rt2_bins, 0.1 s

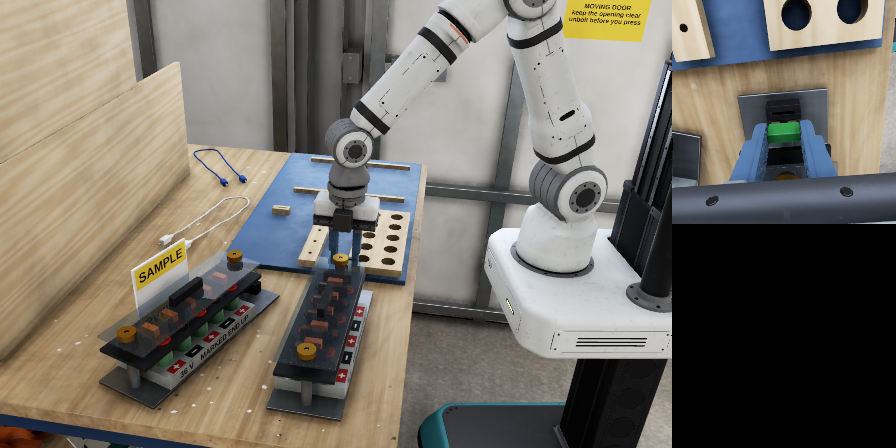R 493 101 85, 0 0 -100, -98 22 0, 28. Camera 550 1066 667, -4 -88 -47, -100 3 2

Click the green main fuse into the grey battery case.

0 128 128 125 128 128 128 254
